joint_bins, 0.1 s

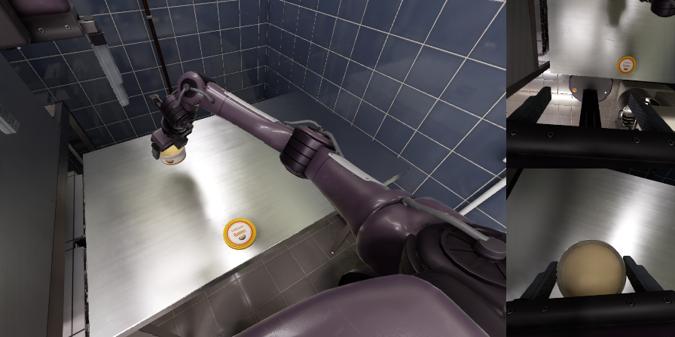R joints 70 17 -53 60 -67 -36 85, 718 -62 137, 50 22 -84, 41 -91 0, 90. L joints 164 -2 -135 80 -76 80 148, 440 42 460, 0 0 -100, 0 -100 0, 110. Torso joints 791. Camera 127 -40 601, 59 -34 -73, -49 -87 0

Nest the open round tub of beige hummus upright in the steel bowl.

125 139 134 141 119 130 133 193 128 128 128 128 128 128 128 255 128
